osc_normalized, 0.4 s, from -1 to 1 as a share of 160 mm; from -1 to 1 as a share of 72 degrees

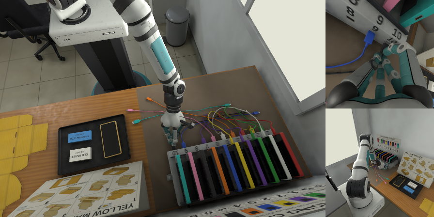R 647 325 849, 66 -15 -73, -33 -94 -11, 0, tips 0 -6 150, 25 -8 141, 6 4 150, -3 9 151, -8 0 151. Base. Camera 798 266 1599, -38 6 -92, 19 98 -2

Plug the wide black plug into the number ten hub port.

[0.000, 0.005, 0.001, 0.064, -0.053, 0.013, 0.73, 0.000, 0.000, 0.000, 0.000, 0.000, 0.000, -0.004, -0.007, -0.004, 0.000, 0.000, 0.000, 0.000, 0.000, 0.000, 0.000, 0.000, 0.000]
